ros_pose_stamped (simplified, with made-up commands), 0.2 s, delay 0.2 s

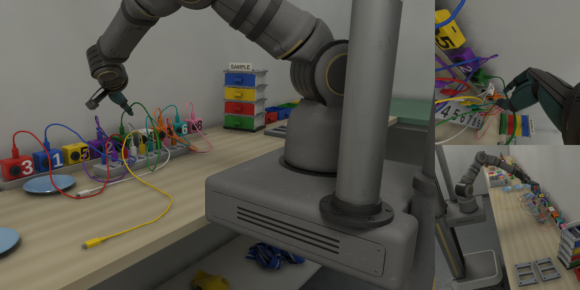R 598 9 152, 3 -62 -79, 94 -25 23, 8, tips 13 25 105, 13 55 105, 6 36 62. Base. Camera -211 615 326, 62 -74 -26, -77 -64 0
pose: {position: {x: 0.5982, y: 0.0087, z: 0.1521}, orientation: {x: 0.770, y: 0.548, z: -0.177, w: 0.275}}
gripper: {position: 0.0083}
thumb: {thumb_x: 0.0132, thumb_y: 0.0246, thumb_z: 0.1046}
index: {index_x: 0.0130, index_y: 0.0550, index_z: 0.1052}
middle: {middle_x: 0.0057, middle_y: 0.0361, middle_z: 0.0621}
base: {forward: 0.0000, left: 0.0000, turn_left: 0.000}

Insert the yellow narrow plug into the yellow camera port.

pose: {position: {x: 0.5978, y: 0.0081, z: 0.1523}, orientation: {x: 0.770, y: 0.548, z: -0.177, w: 0.275}}
gripper: {position: 0.0078}
thumb: {thumb_x: 0.0131, thumb_y: 0.0246, thumb_z: 0.1046}
index: {index_x: 0.0130, index_y: 0.0553, index_z: 0.1049}
middle: {middle_x: 0.0057, middle_y: 0.0366, middle_z: 0.0614}
base: {forward: -0.0513, left: -0.0214, turn_left: 0.000}
